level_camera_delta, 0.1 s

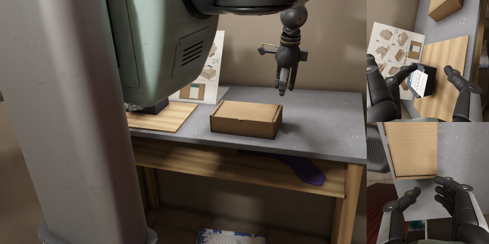R 287 449 1082, -7 99 8, 37 -5 93, 30, tips 0 -24 145, 23 21 146, 0 23 146, -23 21 147. L -193 463 1160, 73 48 48, -13 79 -60, 56, tips 0 44 145, 23 -102 129, 0 -29 147, -23 -103 129. Base. Camera 594, -4 45 89, 100 9 0

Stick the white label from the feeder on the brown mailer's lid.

R500500500500500500492t500505500i500495500m500496500r500495500 L465510513518496503489t500491500i500500500m500504500r500500500 B500500500
